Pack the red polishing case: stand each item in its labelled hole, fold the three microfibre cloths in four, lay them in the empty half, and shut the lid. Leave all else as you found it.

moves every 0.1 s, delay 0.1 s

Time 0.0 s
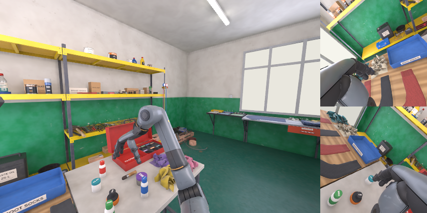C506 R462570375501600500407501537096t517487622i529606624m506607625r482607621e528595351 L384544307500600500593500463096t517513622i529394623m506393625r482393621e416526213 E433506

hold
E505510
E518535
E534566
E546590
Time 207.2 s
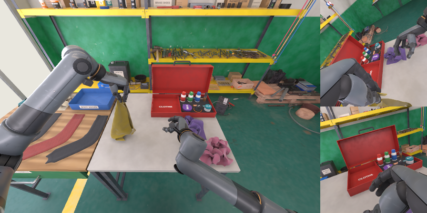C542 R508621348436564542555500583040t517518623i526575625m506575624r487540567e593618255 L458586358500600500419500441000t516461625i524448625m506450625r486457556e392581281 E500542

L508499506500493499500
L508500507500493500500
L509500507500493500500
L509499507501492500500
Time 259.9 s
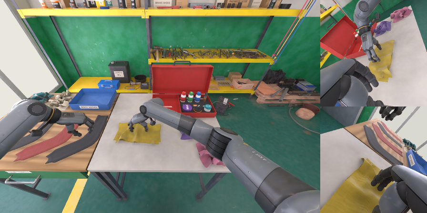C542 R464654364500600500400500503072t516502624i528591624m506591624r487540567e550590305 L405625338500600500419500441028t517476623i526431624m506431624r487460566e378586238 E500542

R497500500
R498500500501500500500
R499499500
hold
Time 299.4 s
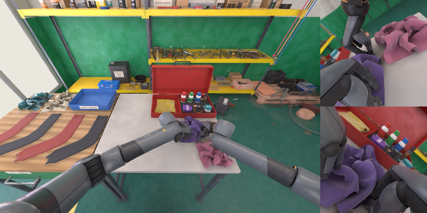C542 R564660362500600500497500600000t517537623i524551625m506551624r486543556e615593264 L533659354500600500410500456012t517468624i525439624m506439624r487460567e441609288 E500542

hold
hold
L497504500
L495504498
L492503496
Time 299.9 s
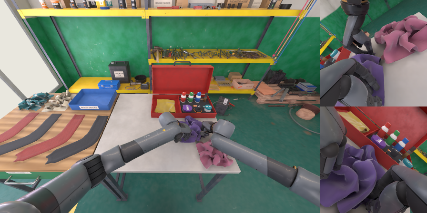C542 R564660362500600500497500600000t517537623i524551625m506551624r486543556e615593264 L532659354500600500410500456012t517467624i525438625m506439624r487460567e440609288 E500542

L489503494499499500500
L487503493t500501499
L485503492500499501500
L484502491500498501500
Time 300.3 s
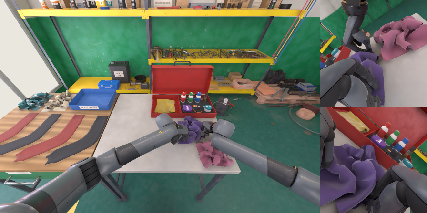C542 R564660362500600500497500600000t517537623i524551625m506551624r486543556e615593264 L528659351501600500411501455012t517467623i525438625m506439624r487460567e435611285 E500542

L484502491
L484502492499499501500t500498500i500501500m500501500
L485502492499499501500t501493499i500504499m500503499r500500498
L485502491500498500500t501489497i499506498m500506498r500500497
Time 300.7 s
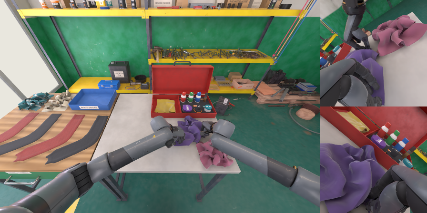C542 R564660362500600500497500600000t517537623i524551625m506551624r486543556e615593264 L522659347500600500412500452011t517467623i525438625m506439624r487460567e429613281 E500542

L485502491t500502501i500499500m500499500r500500501
L485501492499499501500i500497501m500497501r500500502
L485501492499499501500
L485502492500498501500i500499501
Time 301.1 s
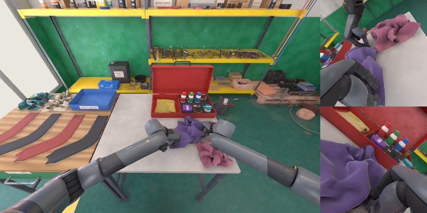C542 R564660362500600500497500600000t517537623i524551625m506551624r486543556e615593264 L515659343500600500413500450011t517466623i525438625m506439624r487460567e423614276 E500542

L485502491
L486502492499499500500
L488503494499499500500
L492503496
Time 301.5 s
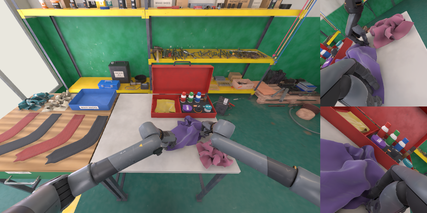C542 R564660362500600500497500600000t517537623i524551625m506551624r486543556e615593264 L509659339501600500414501448013t517467624i525437625m506439624r487460567e418615272 E500542

L494503497500499501500i500502499
Li500503499
L498503500499500501500
L499502500
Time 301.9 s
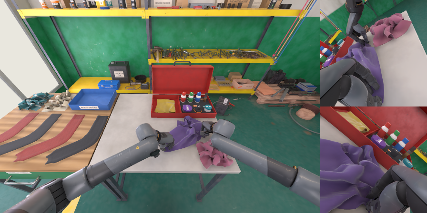C542 R564660362500600500497500600000t517537623i524551625m506551624r486543556e615593264 L508659339501600500415501448012t517467624i525438625m506439624r487460567e417615271 E500542

Li500502499
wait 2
Li500501500
hold
L500500501500499500500
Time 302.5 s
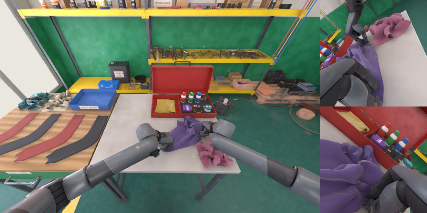C542 R564660362500600500497500600000t517537623i524551625m506551624r486543556e615593264 L508659338500600500415500447011t517467624i525440624m506439624r487460567e417615271 E500542

L500496501500497500500
L500493501500496501500
L501491502500496501500i500499500
L501493502500496500500
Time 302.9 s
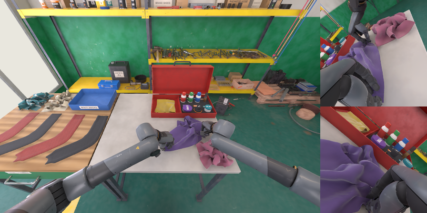C542 R564660362500600500497500600000t517537623i524551625m506551624r486543556e615593264 L508656339500600500418500443011t517467624i525440624m506439624r487460567e418615270 E500542

hold
hold
hold
L500500501500499500500t500506500i501494500m500494500
L501500501500497500500t500512500i501488500m500488500
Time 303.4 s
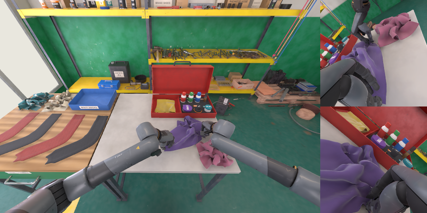C542 R564660362500600500497500600000t517537623i524551625m506551624r486543556e615593264 L508656339500600500419500441014t517468624i525438624m506438624r487460567e418616270 E500542

L501501502500494500500t500516500i501484501m500484500
L501501503500492500500
L502500504500490500500
L502500505500488500500
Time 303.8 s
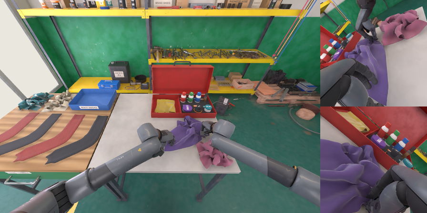C542 R564660362500600500497500600000t517537623i524551625m506551624r486543556e615593264 L508656340500600500427500432045t517483624i526423625m506422624r487460567e420618268 E500542

L502500505500487500500
L502500504500488500500
L502501504500488500500
L502501505501488500500
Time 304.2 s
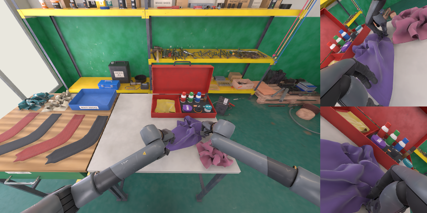C542 R564660362500600500497500600000t517537623i524551625m506551624r486543556e615593264 L509656342500600499441500419046t517484624i526422625m506422624r487460567e425620266 E500542

L502500505501489500500
L501500503500490501500
L501500502500493500500
L501501502500496500500
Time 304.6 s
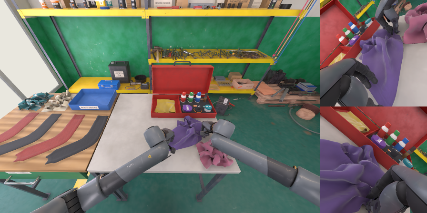C542 R564660362500600500497500600000t517537623i524551625m506551624r486543556e615593264 L509656343500600500454500411046t517484624i526422625m506422624r487460567e429622265 E500542

hold
hold
hold
L500501500
L500504500
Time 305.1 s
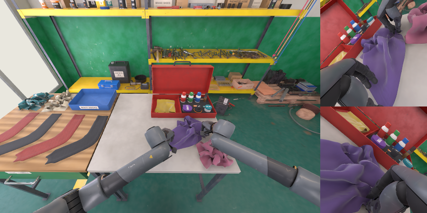C542 R564660362500600500497500600000t517537623i524551625m506551624r486543556e615593264 L510656344500600500455500411046t517484624i526422625m506422624r487460567e430622265 E500542

L500507500
L500509500
L500508501
L500505501
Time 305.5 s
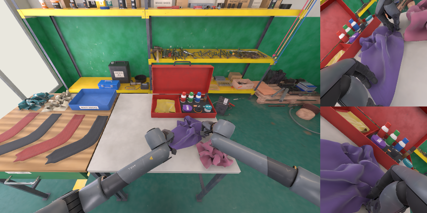C542 R564660362500600500497500600000t517537623i524551625m506551624r486543556e615593264 L510659344500600500455500411046t517484624i526423625m506422624r487460567e430623264 E500542

hold
L500503500
hold
Li500498499
hold
L500503500500500500500
hold
